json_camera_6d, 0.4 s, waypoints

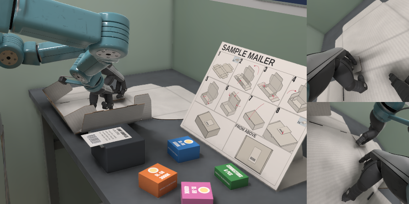R -172 43 1350, 0 93 37, 45 -33 83, 75, tips 15 -16 121, 15 104 124, 6 44 75. L -152 -9 1476, -15 97 18, -66 4 -75, 24, tips 16 -20 106, 16 -74 108, 6 -43 74. Base. Camera 533, 0 -93 -36
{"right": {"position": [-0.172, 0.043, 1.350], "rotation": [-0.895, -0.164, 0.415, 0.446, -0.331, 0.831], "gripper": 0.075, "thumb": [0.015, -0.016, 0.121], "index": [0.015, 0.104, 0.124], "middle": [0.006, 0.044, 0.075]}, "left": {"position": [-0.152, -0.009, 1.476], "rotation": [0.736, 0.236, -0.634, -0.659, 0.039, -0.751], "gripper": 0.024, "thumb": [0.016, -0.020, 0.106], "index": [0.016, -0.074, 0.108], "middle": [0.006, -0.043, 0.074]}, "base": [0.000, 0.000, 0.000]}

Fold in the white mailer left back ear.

{"right": {"position": [-0.173, 0.061, 1.352], "rotation": [-0.890, -0.164, 0.425, 0.455, -0.317, 0.832], "gripper": 0.059, "thumb": [0.017, -0.008, 0.123], "index": [0.017, 0.090, 0.128], "middle": [0.006, 0.043, 0.075]}, "left": {"position": [-0.157, -0.040, 1.477], "rotation": [0.819, 0.200, -0.538, -0.558, 0.053, -0.828], "gripper": 0.018, "thumb": [0.017, -0.024, 0.106], "index": [0.017, -0.069, 0.108], "middle": [0.006, -0.043, 0.074]}, "base": [0.000, 0.000, -0.001]}
